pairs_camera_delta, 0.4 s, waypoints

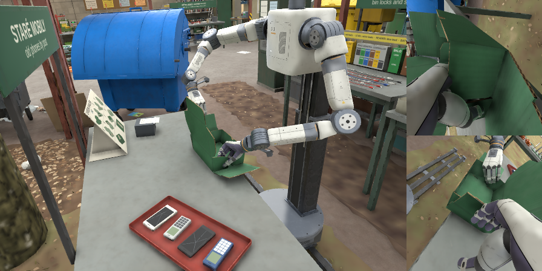R -12 -112 1493, 7 91 42, 39 36 -85, 64, tips 15 7 125, 21 86 125, 4 87 125, -13 87 122, -27 89 109. L 96 126 1226, -62 76 19, 24 42 -88, 0, tips 15 -36 124, 21 -48 125, 4 -48 124, -12 -47 121, -27 -49 110. Base. Camera 1499, -6 -89 -45

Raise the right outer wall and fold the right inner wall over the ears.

R: position x=+23 y=+13 z=-57 rotation rx=-0.1 ry=-0.1 rz=+0.0 grip=-1 thumb thumb_x=+0 thumb_y=+0 thumb_z=+0 index index_x=+0 index_y=+0 index_z=+0 middle middle_x=+0 middle_y=+0 middle_z=+0 ring ring_x=+0 ring_y=+1 ring_z=+0 little little_x=+0 little_y=+0 little_z=+0 | L: position x=-1 y=+3 z=+1 rotation rx=+0.2 ry=+0.3 rz=-0.4 thumb thumb_x=+4 thumb_y=-26 thumb_z=-11 index index_x=-2 index_y=+16 index_z=-8 middle middle_x=+1 middle_y=+6 middle_z=-4 ring ring_x=+1 ring_y=+4 ring_z=-3 little little_x=+0 little_y=+0 little_z=+0 | base forward=+0 left=+0 turn_left=+0.0
